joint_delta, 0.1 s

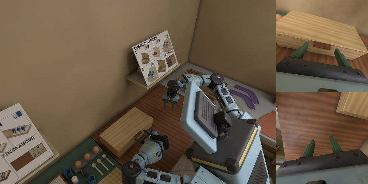R joints 150 36 -108 96 -69 85 120, 536 -183 179, 3 2 -100, 90 43 3, 48. L joints 122 34 -105 127 19 -89 103, 562 115 97, 89 2 -46, 2 -100 0, 88. Torso joints 336. Base. Camera 81 684 1141, 51 -57 -65, -74 -67 0

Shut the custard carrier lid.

R501500500500500501500500 L519515524537558482490502 B500500500
